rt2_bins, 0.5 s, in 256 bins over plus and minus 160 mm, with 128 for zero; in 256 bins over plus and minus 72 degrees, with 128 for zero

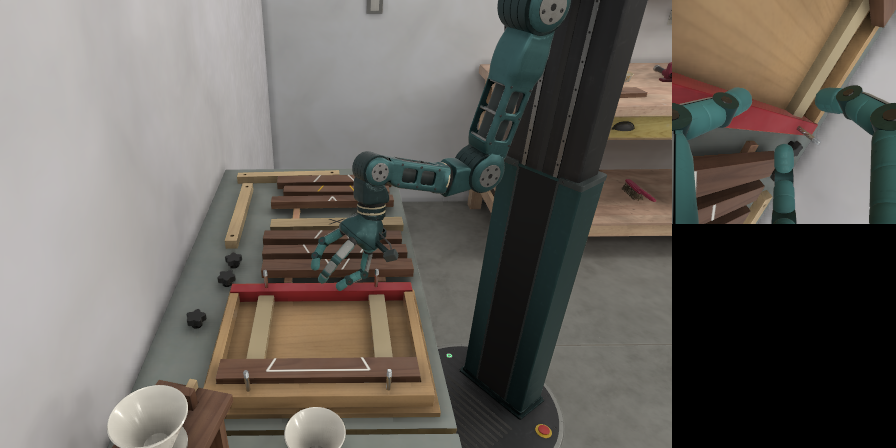R 518 -81 92, 70 -10 -71, 62 -40 67, 59, tips 0 -38 152, 33 19 152, -33 19 152. Base. Camera 1008 629 739, -50 -69 -52, -81 59 -1

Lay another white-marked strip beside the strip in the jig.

0 75 67 120 88 175 183 152 128 128 128 128 128 128 128 128 128 128 128 128
